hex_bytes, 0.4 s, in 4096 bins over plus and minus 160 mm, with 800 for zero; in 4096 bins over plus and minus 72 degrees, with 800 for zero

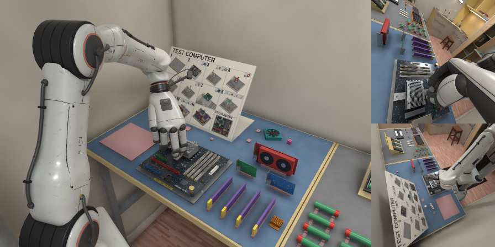R -56 591 735, 0 100 1, 27 1 -96, 20, tips 21 45 177, 34 87 178, 8 87 178, -14 58 86, -31 57 77. Base. Camera 667, -2 56 83, 100 4 0

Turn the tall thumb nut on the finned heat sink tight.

7F080B7FC80B7FE2C3DB48008008008008008008008008008027FE8277F9803821800800800
